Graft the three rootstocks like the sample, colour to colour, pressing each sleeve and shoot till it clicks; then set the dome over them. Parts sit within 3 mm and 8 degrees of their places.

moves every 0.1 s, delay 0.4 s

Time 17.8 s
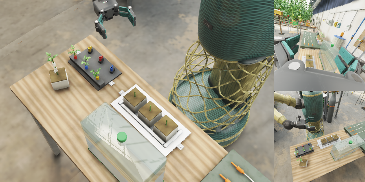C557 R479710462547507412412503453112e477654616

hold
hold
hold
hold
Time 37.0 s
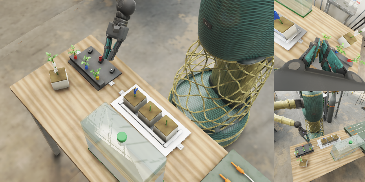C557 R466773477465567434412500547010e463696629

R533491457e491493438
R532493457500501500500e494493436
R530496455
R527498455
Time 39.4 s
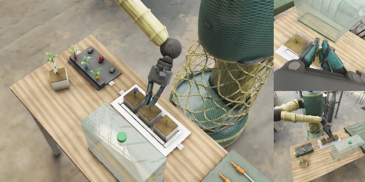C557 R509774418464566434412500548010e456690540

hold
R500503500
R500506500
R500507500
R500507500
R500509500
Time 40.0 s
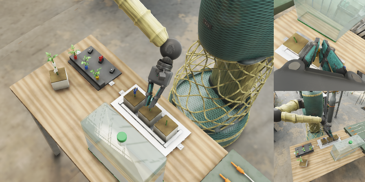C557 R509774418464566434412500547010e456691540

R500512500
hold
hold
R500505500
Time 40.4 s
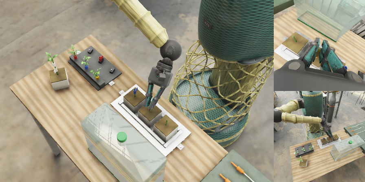C557 R509776418464566434412500547010e456692540

R500499500
R500498500
hold
hold
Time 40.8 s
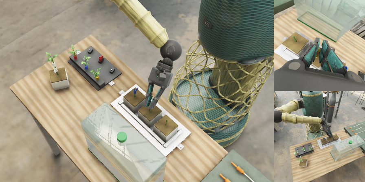C557 R509776418464565433412500547010e456693540

R500498500500500500526
R500499500
R500500501
hold
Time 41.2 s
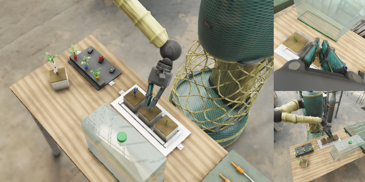C557 R509776418465567434412500548010e456692540

hold
hold
hold
hold
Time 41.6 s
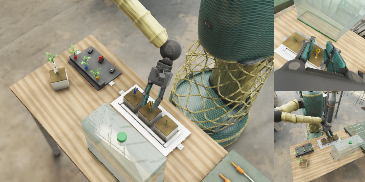C557 R509776418465567434412500548036e456692540

R504494507
R506488516
R503488528500501500500
R496494537
R487500541500502500500
R480502541500502500500
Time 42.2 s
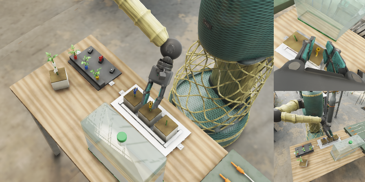C557 R510774420465567434412500547036e456691541

R474503539500502500500
R471505537500502500500
R468506537500503500500
R466507537
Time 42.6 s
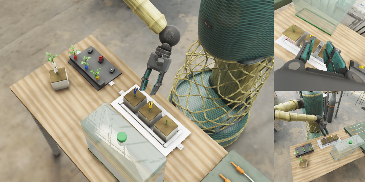C557 R507772436463566435413500549036e454689554

R465507538501502500500
R465507539501503500500
R465508540501503500500
R465508540500503500500
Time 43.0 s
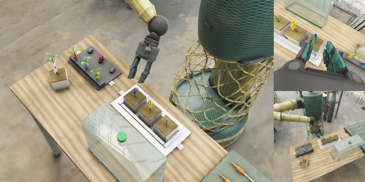C557 R494774452461566436415501552036e452691578

R466508541
R467509542500502500500
R469509543501503500500
R472509543
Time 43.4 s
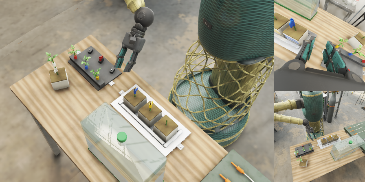C557 R478778469459567438416500555036e455695604

R477509543501502500500
R481509541500502500500e528519550
R486509531
R490509520500501501500
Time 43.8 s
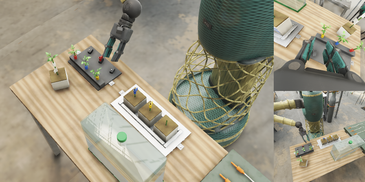C557 R465781488457567439418501558036e463700630

R494505509501501501500
R498502502
hold
hold
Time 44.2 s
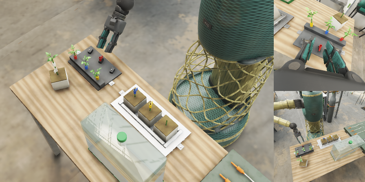C557 R457785503456566439419501559036e474707651

R496507493
R491514486
R488518483
R489517485
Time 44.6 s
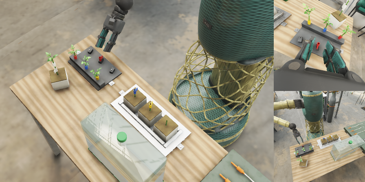C557 R456786505455567440420500560036e476709653

R492513488
R495509491
R497504495
hold
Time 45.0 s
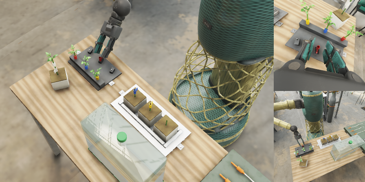C557 R452792499456567440420500560036e471709647

hold
R501500500500500500464
hold
hold
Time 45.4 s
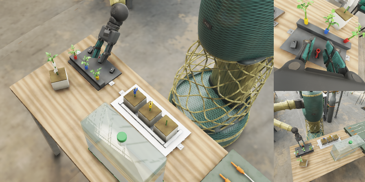C557 R450796496455567440420500560036e467710641

hold
hold
hold
hold
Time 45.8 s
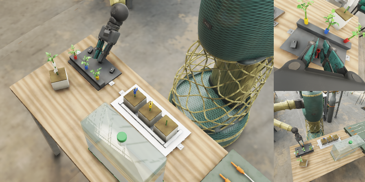C557 R450796496455567440420500560010e467710641

hold
R500491499
R501482499
R504475494
R509473487500499500500
R516473476500498500500
R522474467500497500500
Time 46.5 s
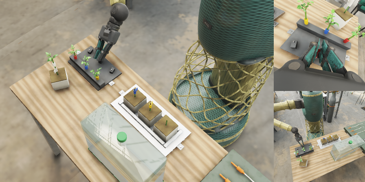C557 R450795496455566440420500560010e468709642

R526476461500497500500
R528480460500497500500
R529483459500497500500e484484452
R529485459500496500500e486485451
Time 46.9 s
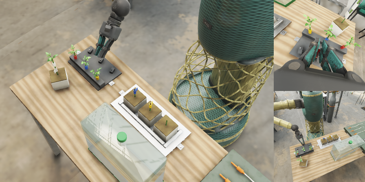C557 R453784491456566439419500558010e467702638

R529487458500496500500e487486451
R530488458499496500500
R530489458499496500500
R530490458500496500500
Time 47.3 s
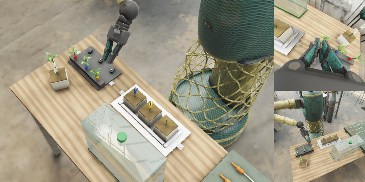C557 R465774474459567438416500555010e460693619

R530491458500496500500
R531492458500496500500
R530493459500496500500
R531494459499496500500
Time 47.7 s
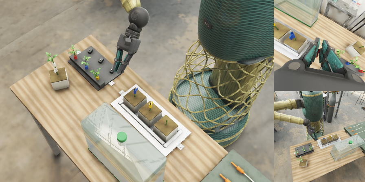C557 R478769456462566435413500550010e455687596

R532496458499497500500
R533498459500497500500
R533500460500497500500
R533502462499497500500
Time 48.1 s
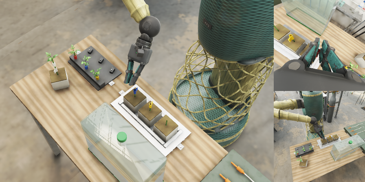C557 R490766438466567434411499545010e455682573

R528506470
R521508480500498500500
R512506491
hold
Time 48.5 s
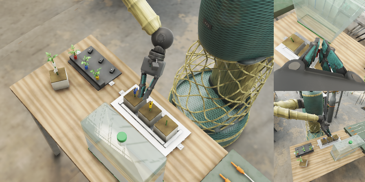C557 R504765420469567432409500541010e457680550

hold
R500499500
hold
hold
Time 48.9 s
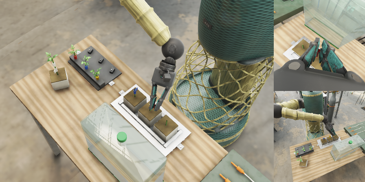C557 R514768410471567432408499539010e460682536

R508501493
R516502485
R522503480
R522503480
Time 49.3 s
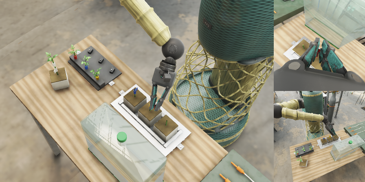C557 R514768410471567431408500539010e460682536

R517504485
R512506490
R507509495
R503510498
